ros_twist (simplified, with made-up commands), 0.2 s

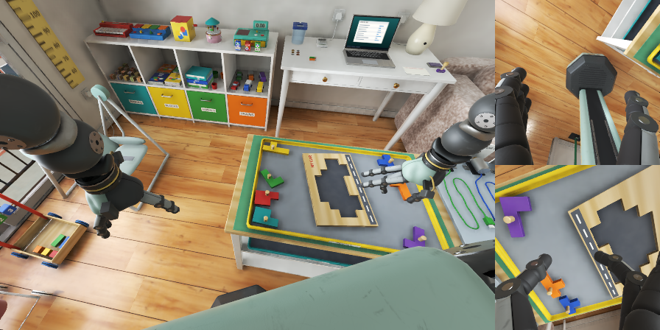R 315 -546 147, 0 8 -100, 61 79 6, 58, tips 0 -45 145, 23 102 129, 0 31 147, -23 102 129. L 373 173 256, 0 0 -100, 0 -100 0, 126, tips 0 76 145, 23 -74 147, 0 -74 147, -23 -74 147. Base. Camera 127 -20 692, 60 -15 -79, -25 -97 0

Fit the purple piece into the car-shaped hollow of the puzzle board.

right_twist: {linear: {x: -0.186, y: -0.142, z: -0.085}, angular: {x: 0.07, y: 0.06, z: -0.64}}
right_gripper: {position: 0.041}
right_thumb: {thumb_x: 0.000, thumb_y: 0.023, thumb_z: 0.000}
right_index: {index_x: 0.000, index_y: 0.000, index_z: 0.000}
right_middle: {middle_x: 0.000, middle_y: -0.015, middle_z: 0.000}
right_ring: {ring_x: 0.000, ring_y: 0.000, ring_z: 0.000}
left_twist: {linear: {x: -0.001, y: -0.002, z: 0.001}, angular: {x: 0.00, y: 0.00, z: 0.00}}
left_gripper: {position: 0.126}
left_thumb: {thumb_x: 0.000, thumb_y: 0.000, thumb_z: 0.000}
left_index: {index_x: 0.000, index_y: 0.000, index_z: 0.000}
left_middle: {middle_x: 0.000, middle_y: 0.000, middle_z: 0.000}
left_ring: {ring_x: 0.000, ring_y: 0.000, ring_z: 0.000}
cmd_vel: {linear: {x: 0.000, y: 0.000}, angular: {z: 0.00}}
